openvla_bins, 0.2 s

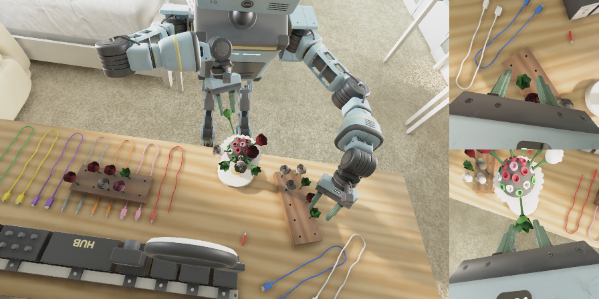R 8 -141 844, 12 86 49, -91 30 -29, 36. L 316 204 776, -32 80 51, -81 -50 29, 51. Base. Camera 880, 7 -51 -86

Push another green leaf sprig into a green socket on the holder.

130 131 126 125 129 126 71 128 128 128 128 128 128 119 128 128 128
